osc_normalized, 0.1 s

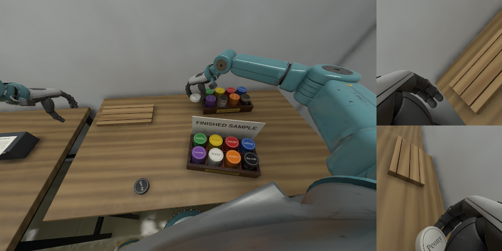R 604 -235 113, 2 0 -100, 80 61 2, 48, tips 15 14 124, 21 78 125, 4 77 125. L 657 316 143, 0 0 -100, -92 38 0, 65, tips 15 -7 125, 22 -87 125, 4 -86 125. Base. Head -20 51. Camera 140 -26 515, 58 -21 -78, -35 -94 0

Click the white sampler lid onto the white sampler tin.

[-0.021, -0.140, 0.019, 0.007, -0.003, -0.003, 0.31, 0.000, 0.000, 0.000, 0.000, 0.000, 0.000, 0.000, 0.000, 0.000, 0.000, 0.000, 0.000, 0.000, 0.000, 0.000, -0.35, 0.000, 0.000, 0.000, 0.000, 0.000, 0.000, 0.000, 0.000, 0.000, 0.000, 0.000, 0.000, 0.000, 0.000]
